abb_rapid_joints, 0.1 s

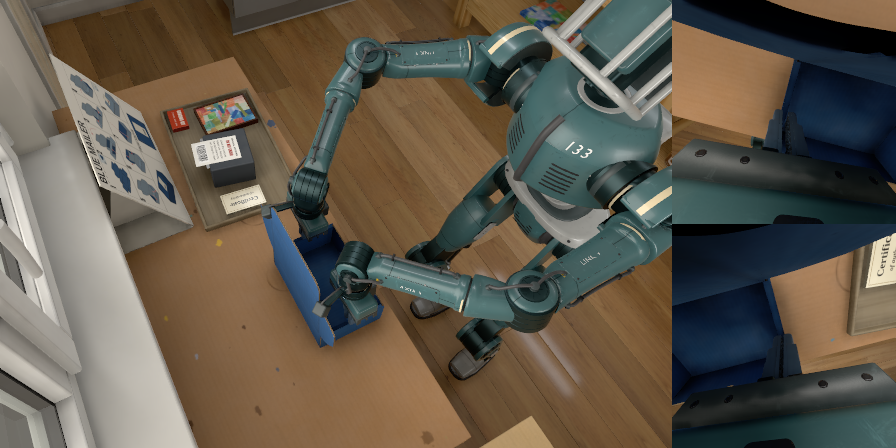R joints 92 26 -107 71 93 -80 45, 560 -180 93, -1 -10 -99, -1 -99 10, 2. L joints 86 6 -98 56 88 -85 51, 567 48 93, 0 10 -99, 0 -99 -10, 6. Torso joints 398. Base. Camera 865 382 1156, -30 -44 -85, -87 48 6
T_ROB_R: MoveAbsJ [91.7,25.9,-106.8,71.1,92.9,-79.6,45.4], vmax, fine, tool0;
T_ROB_R: g_MoveTo 2.0;
T_ROB_L: MoveAbsJ [86.3,6.1,-98.3,56.3,87.9,-85.0,51.0], vmax, fine, tool0;
T_ROB_L: g_MoveTo 6.5;
Set_torso [397.5];
Set_base [0.0,0.0,0.0];

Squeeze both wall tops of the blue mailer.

T_ROB_R: MoveAbsJ [97.4,34.7,-108.1,82.6,93.1,-79.8,49.8], vmax, fine, tool0;
T_ROB_R: g_MoveTo 38.8;
T_ROB_L: MoveAbsJ [89.7,12.8,-96.3,63.2,92.0,-85.1,48.4], vmax, fine, tool0;
T_ROB_L: g_MoveTo 40.0;
Set_base [-0.2,-0.1,0.0];
